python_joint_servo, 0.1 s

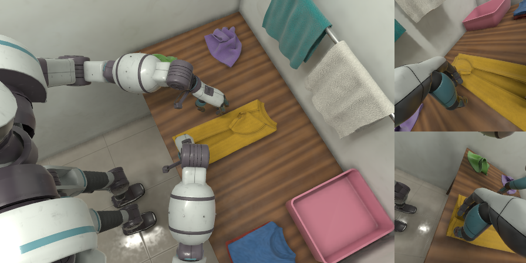R joints 34 35 -52 124 44 -82 -17, 403 -29 58, -3 -23 -97, 18 96 -23, 36, tips 21 30 153, 30 86 154, 6 86 154. L joints 26 31 -29 118 28 -72 10, 576 108 86, 0 0 -100, -87 50 0, 42, tips 21 -27 153, 30 -89 155, 6 -89 155. Torso joints 534. Base. Camera 328 -289 1148, 14 30 -94, 90 -43 0
right.servo_j([0.585, 0.617, -0.900, 2.170, 0.776, -1.424, -0.303])
right.gripper.move(0.036)
right.move_thumb(0.021, 0.030, 0.153)
right.move_index(0.030, 0.086, 0.154)
right.move_middle(0.006, 0.086, 0.154)
left.servo_j([0.453, 0.545, -0.509, 2.055, 0.497, -1.260, 0.175])
left.gripper.move(0.042)
left.move_thumb(0.021, -0.027, 0.153)
left.move_index(0.030, -0.089, 0.155)
left.move_middle(0.006, -0.089, 0.155)
torso.move(0.534)
base.move(0.000, 0.000, 0.000)

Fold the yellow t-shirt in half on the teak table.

right.servo_j([0.535, 0.645, -0.858, 2.200, 0.739, -1.371, -0.238])
right.gripper.move(0.042)
right.move_thumb(0.021, 0.027, 0.153)
right.move_index(0.030, 0.089, 0.154)
right.move_middle(0.006, 0.089, 0.154)
left.servo_j([0.411, 0.556, -0.508, 2.098, 0.473, -1.257, 0.194])
